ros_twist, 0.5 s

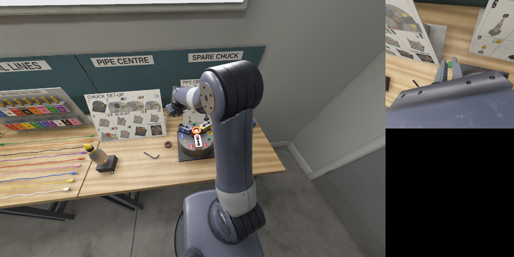R 580 207 169, 42 24 -88, 47 -88 -2, 14. Base. Head -5 50. Camera 18 147 699, 64 -6 -77, -9 -100 0

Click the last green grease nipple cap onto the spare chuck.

twist: {linear: {x: -0.237, y: -0.079, z: -0.010}, angular: {x: -0.02, y: -0.03, z: 0.09}}
gripper: {position: 0.000}
cmd_vel: {linear: {x: 0.000, y: 0.000}, angular: {z: 0.000}}
head: {pan: 0.00, tilt: 0.00}
